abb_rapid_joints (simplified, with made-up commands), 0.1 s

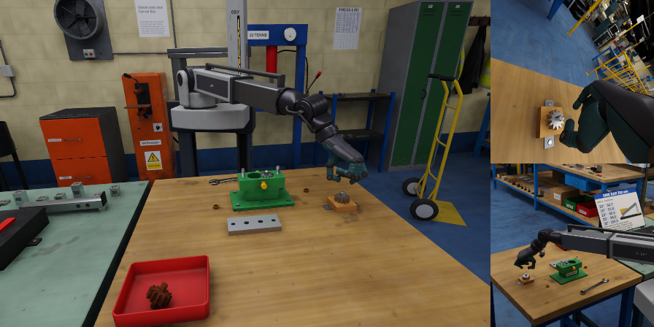R joints -44 85 208 11 -49 -34, 596 578 72, 17 -6 -98, 33 94 -1, 7, tips 18 29 104, 18 66 105, 7 36 86, -8 31 78, -18 32 70. Torso joints 709. Base. Camera 1295 414 394, -92 -15 -36, -15 99 -2
MoveAbsJ [-44.3,85.3,208.0,10.6,-48.6,-33.9], v10, fine, tool0;
g_MoveTo 7.4;
Set_thumb [17.6,28.8,103.9];
Set_index [17.7,66.3,105.0];
Set_middle [6.6,36.1,86.5];
Set_ring [-8.4,30.9,78.0];
Set_little [-18.3,32.1,70.2];
Set_torso [708.7];
Set_base [0.0,0.0,0.0];

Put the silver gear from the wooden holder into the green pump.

MoveAbsJ [-44.3,85.2,208.7,10.6,-48.4,-34.0], v30, fine, tool0;
g_MoveTo 7.3;
Set_thumb [17.5,28.6,104.0];
Set_index [17.7,66.2,105.5];
Set_middle [6.5,35.9,86.1];
Set_ring [-8.4,30.9,77.6];
Set_little [-17.9,32.8,69.9];
Set_base [0.0,-0.1,0.0];
